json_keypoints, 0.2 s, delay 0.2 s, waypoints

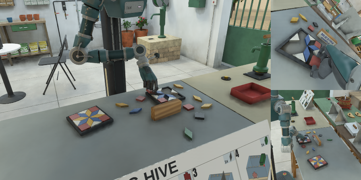R 299 -47 829, 0 -2 -100, 96 -27 0, 21, tips 17 22 107, 17 71 108, 6 45 62, -10 43 56, -22 41 51. Base. Camera 956 -732 1312, -68 59 -45, 67 75 -3
{"arm": {"points": [298.9, -45.1, 948.6, 278.8, -41.9, 828.5, 318.2, -53.0, 828.6], "thumb": [16.8, 21.8, 106.8], "index": [17.1, 70.7, 107.9], "middle": [6.3, 44.8, 62.4], "ring": [-9.9, 43.4, 55.7], "little": [-21.7, 41.4, 50.9]}, "base": [0.0, 0.0, 0.000]}

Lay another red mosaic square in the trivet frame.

{"arm": {"points": [297.1, -54.1, 948.0, 287.8, -40.1, 828.4, 312.8, -46.9, 828.5], "thumb": [16.5, 24.6, 105.9], "index": [17.8, 64.5, 105.8], "middle": [6.3, 44.8, 62.3], "ring": [-10.1, 43.7, 55.5], "little": [-21.0, 40.5, 51.6]}, "base": [-0.1, -0.1, 0.000]}
